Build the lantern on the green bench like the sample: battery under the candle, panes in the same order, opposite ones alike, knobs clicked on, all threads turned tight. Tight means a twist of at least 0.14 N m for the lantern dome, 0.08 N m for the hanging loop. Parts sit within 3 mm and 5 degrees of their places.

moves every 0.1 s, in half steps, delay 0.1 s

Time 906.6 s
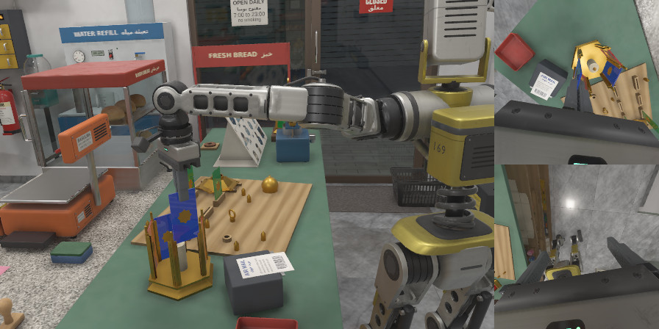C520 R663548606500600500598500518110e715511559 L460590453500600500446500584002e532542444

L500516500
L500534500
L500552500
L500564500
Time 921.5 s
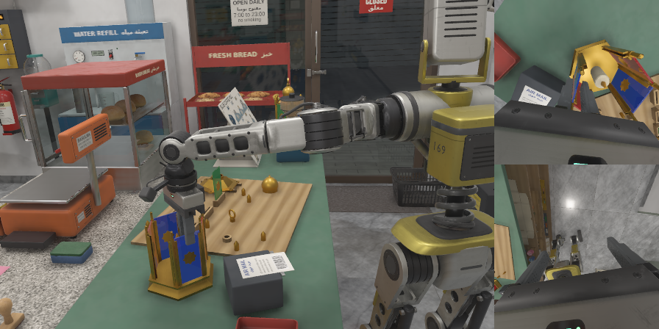C520 R663548606500600500598500518110e715511559 L460615453500600500446500584016e531552441

L503434536500522500512
L506452568500540500500
L508480598500560500500e484496512
L509498614500570500500e474506516
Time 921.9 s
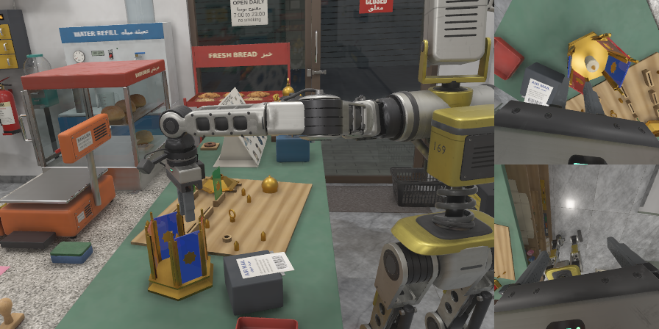C520 R663548606500600500598500518110e715511559 L461603461499600500461500592028e531546443

L509504616500572500500e466506523
L511506615500572500500e461508528
L512508617501572499500e457508534
L510508618501572499500e451510542
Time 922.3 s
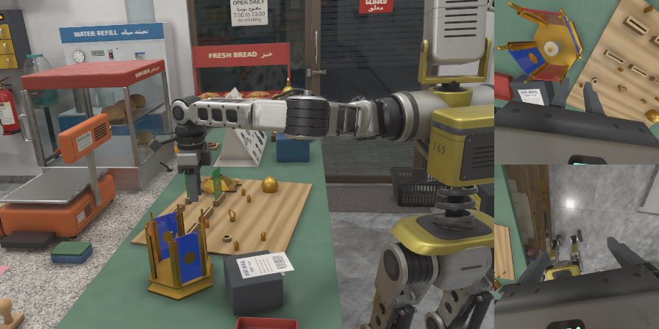C520 R663548606500600500598500518110e715511559 L463604486499600499514501599028e524548447

L510508618500572500500e447516549
L510508618500572500500e447518554
L509506616501572499500e448518561
L509506616501572499500e449524569
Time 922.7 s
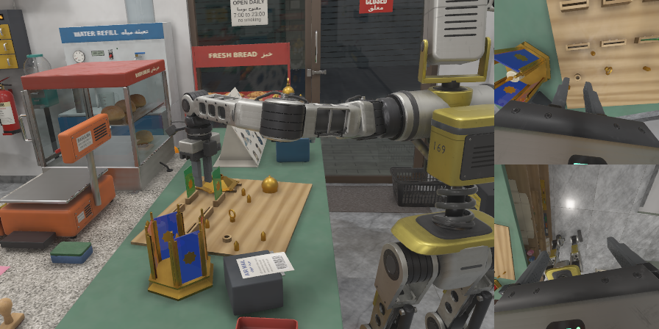C520 R663548606500600500598500518110e715511559 L465605512499600499564501577028e513551458

L509508616500572500500
L510508618500572500500
L509508616500572500500
L509508616501572501500
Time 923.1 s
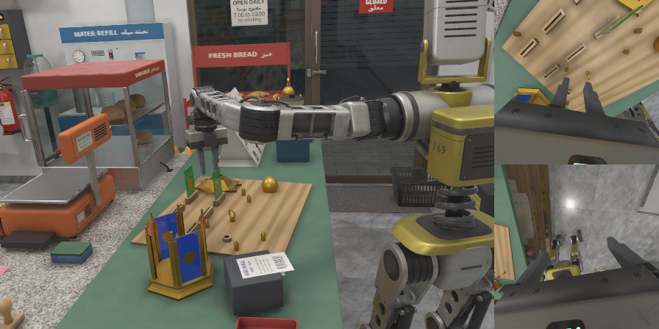C520 R663548606500600500598500518110e715511559 L467607537500600499595500531028e502556475

L509508614501570501500
L508510598500560500500
L507514575500546500500
L504520543500526500500
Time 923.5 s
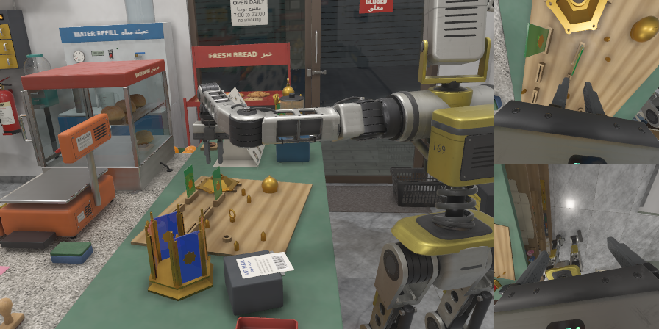C520 R663548606500600500598500518110e715511559 L469609561500600499598500481028e496565496

L502522514
L500514500
L499504499503500500500
hold
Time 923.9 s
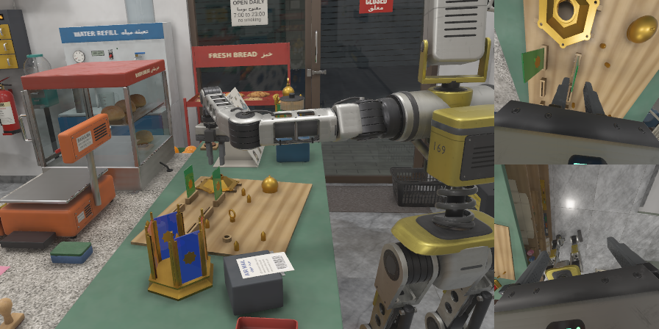C520 R663548606500600500598500518110e715511559 L470613567500600499595500470028e496567501

hold
hold
L499512499
L497524500
